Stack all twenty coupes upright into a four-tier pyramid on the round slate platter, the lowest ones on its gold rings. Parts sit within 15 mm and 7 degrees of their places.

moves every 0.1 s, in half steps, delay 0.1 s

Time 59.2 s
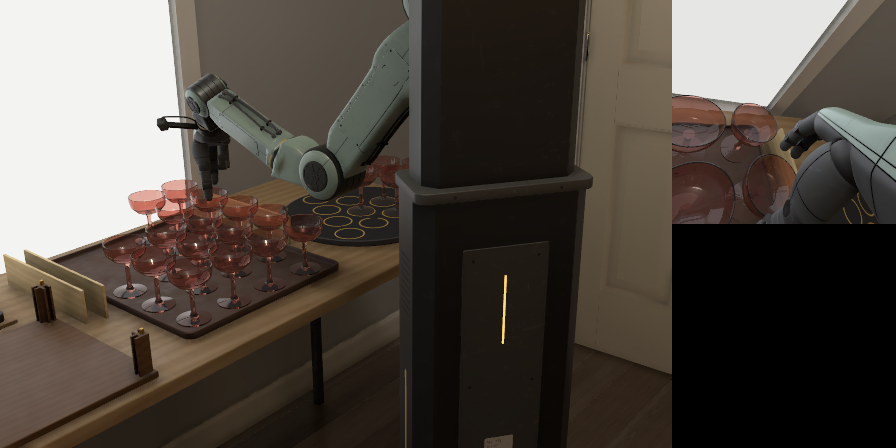C521 R427655711500600500489500599092t519501649i531613650m508612650r487549579e498622629

R500514500t500504500i500496500m500495500
R503508499i500496500m500495500
Rt500503500i500496500m500495500
R500502500t500504500i500496500m500495500
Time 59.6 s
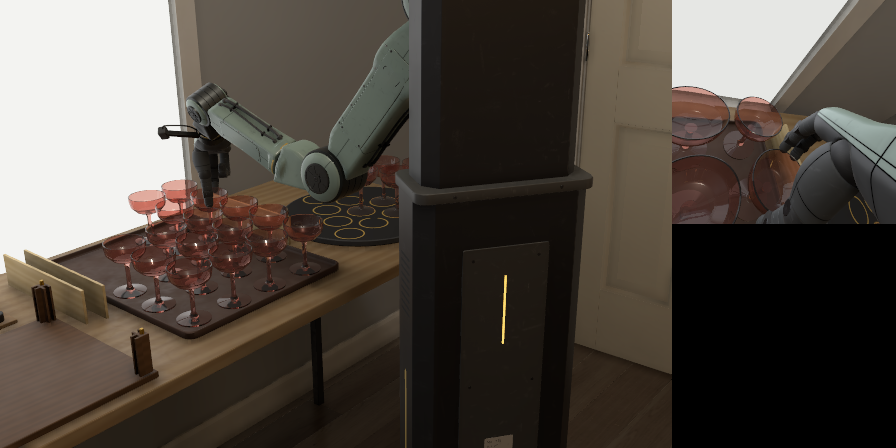C521 R427658711500600500489500599084t520505649i531609650m508608650r487549580e499622629

R500502500i500496500m500495500
R500504500t500504500i500496500m500495500
Rt500499500i500496500m500501500
Rt500504500i500499500m500498500r500500499
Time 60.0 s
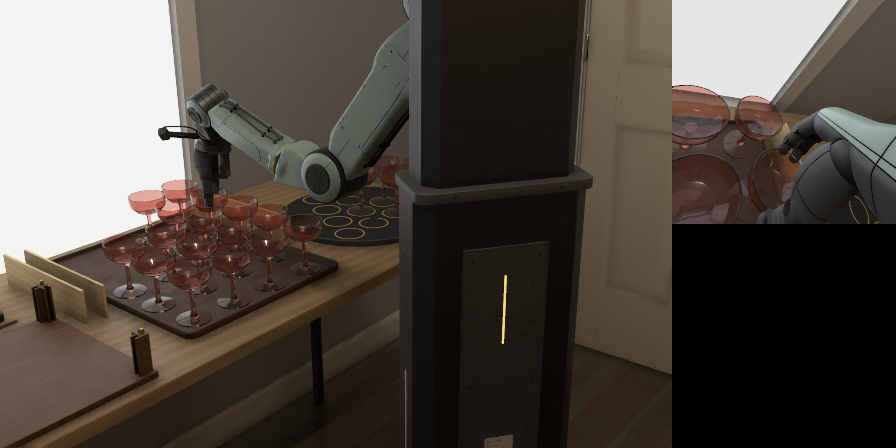C521 R427658711500600500489500599078t520507649i531605650m508604650r487549580e499622629

R500504500t500509500i500498500m500496499r500500496
Rt500515500i500496500m500493499
Rt501513500r500500496
R500500500t501513500i499493500m500492499r500500497
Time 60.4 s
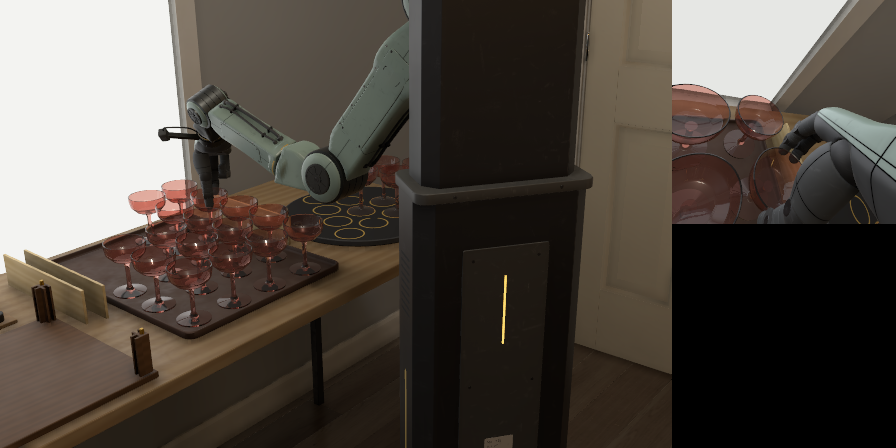C521 R427659711500600500489500599076t519509649i531605650m508604650r487549576e499622629

R500498500r500500497
R500490500r500500497
R500478500r500501497
R500456500499496502500
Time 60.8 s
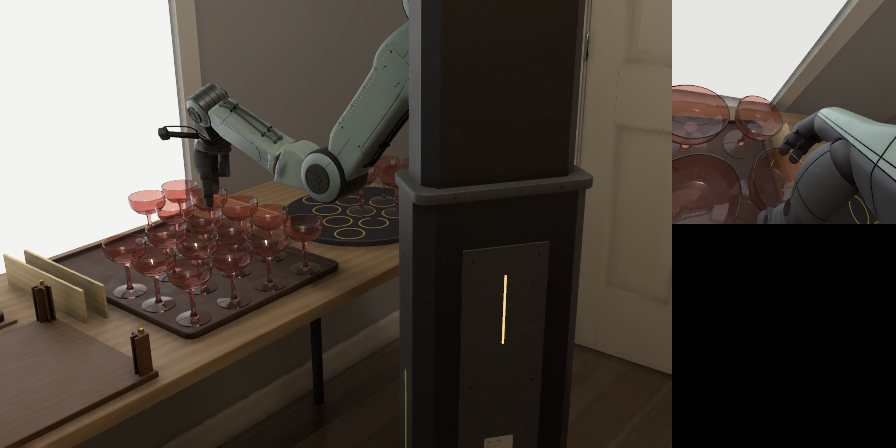C521 R427657711500600500489500599076t520509649i531604650m508603650r487549573e499622629

R500436500499492502500r500501497
R502414501500486500500
R502402501500482500500t500513499i500494500r500501497
R511406501500478500500
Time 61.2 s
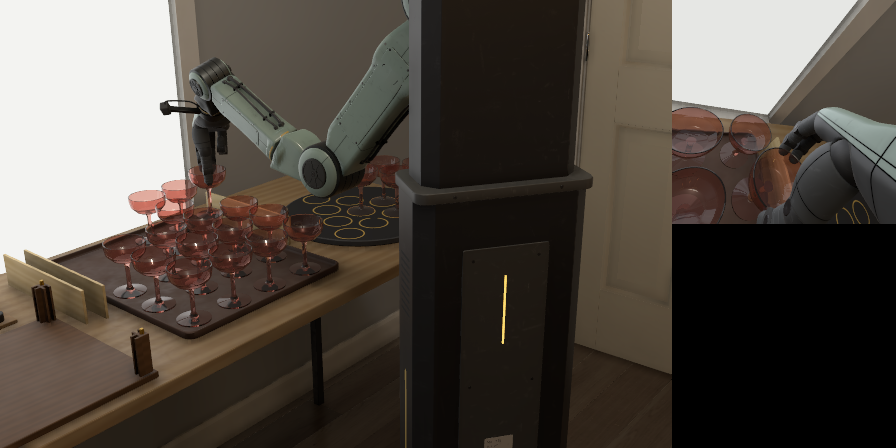C521 R427642711499600500481500598076t520509649i531604650m508603650r487550570e498620631

R523414502500474500500
R544432505500472500500
R563450507500472500500
R582472508498472499500
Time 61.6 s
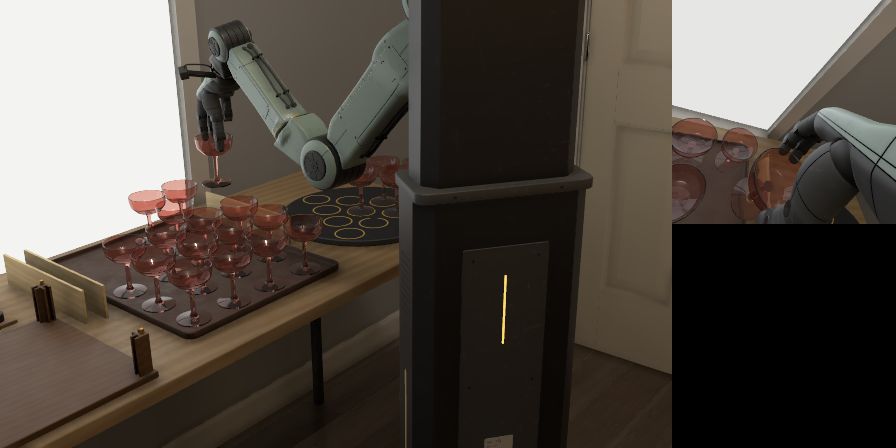C521 R436624712499600501460499592076t520509648i531604650m508603650r486551568e501619637

R598488508498472499500
R603500511498474499500
R606508510498474499500
R606518510500474500500
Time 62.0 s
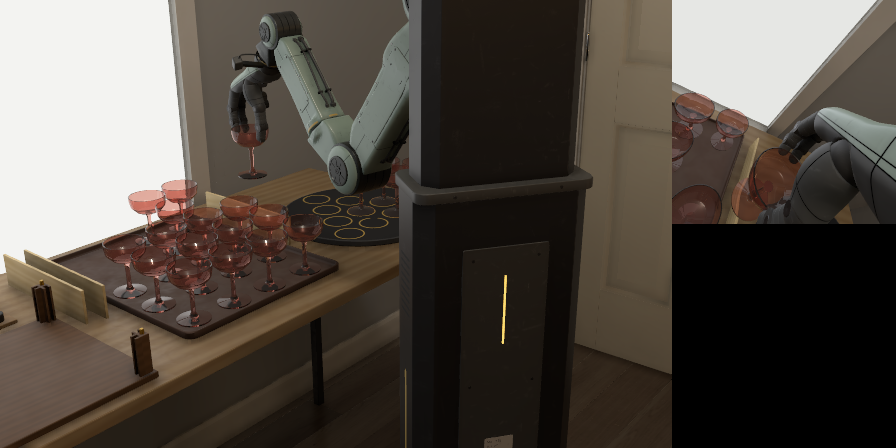C521 R455623714499600500444499583076t520509648i531604650m508603650r486551568e511622639

R603524511500474500500
R601530510498472499500
R600536509499472497500
R599538511499474497500
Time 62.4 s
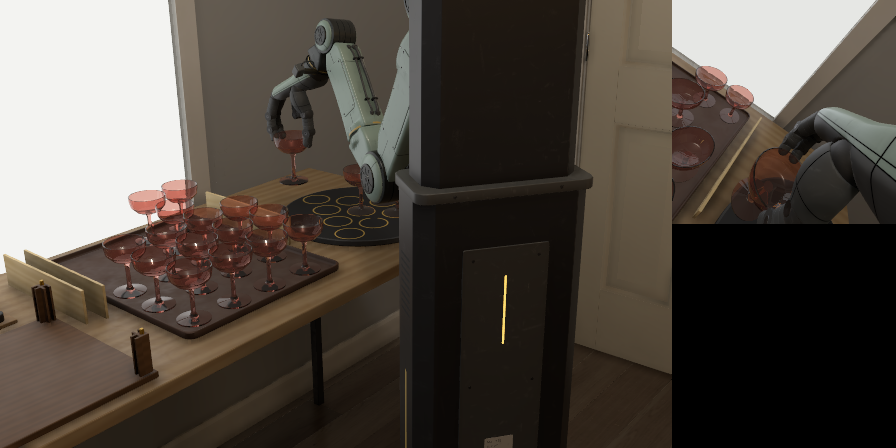C521 R478628716499600500427499568076t520509648i531604650m508603650r486551568e525627639

R599538511498474499500
R600536509500474500500
R600536509500474500500
R595538509498474499500
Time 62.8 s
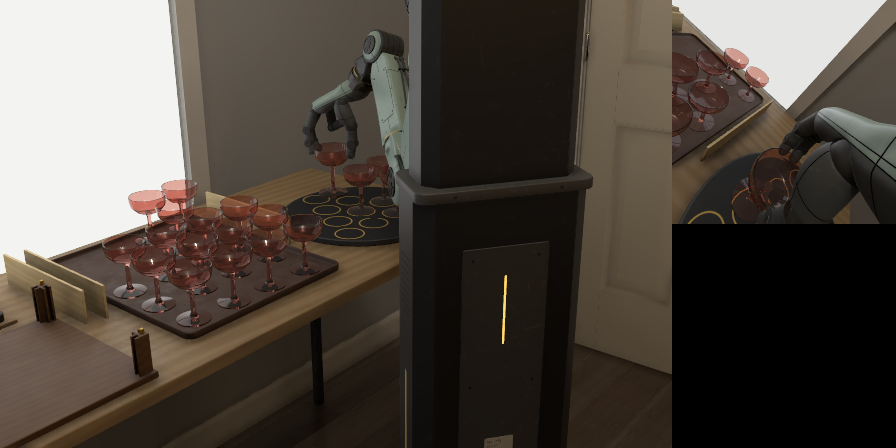C521 R500637719499600501415499552076t520509648i531604650m508603650r486551568e538630638

R586538510499474497500
R570536506501478498500
R553530505500482500500
R531524504498488499500
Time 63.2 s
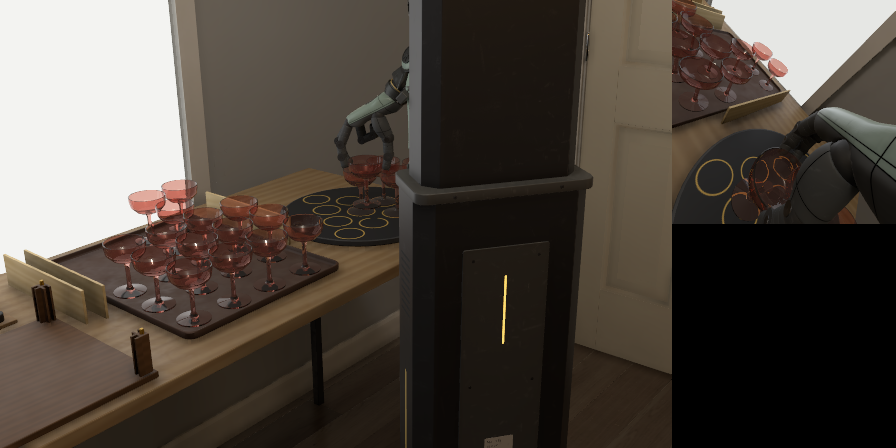C521 R517645720499600500407499535076t520509648i531604650m508603650r486551568e546630639

R514516502499494497500
R504508500
R501502498
R501498498500500500500
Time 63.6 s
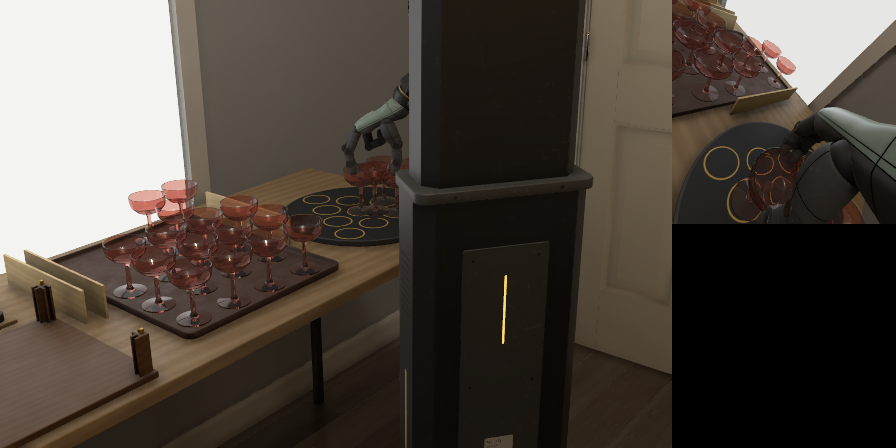C521 R521649721500600500405500531076t520509648i531604650m508603650r486551568e548629639

hold
R500502500
R497514501
R497526501
